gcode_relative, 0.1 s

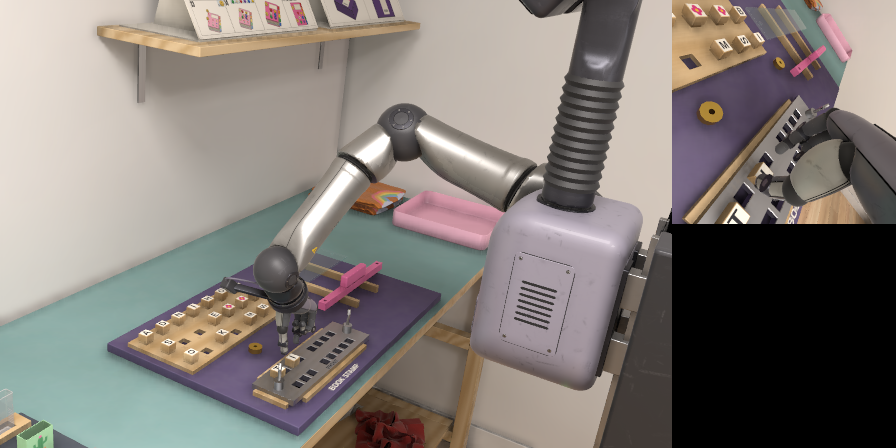R 456 -82 72, 0 0 -100, 4 -100 0, 17, tips 13 19 105, 13 59 105, 6 37 60, -8 34 55. Base. Camera -90 898 726, 41 -84 -36, -87 -48 11

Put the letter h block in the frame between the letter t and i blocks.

G91 G1 X21.9 Y-7.4 Z2.8 A0.0 B0.0 C7.6 S17.0
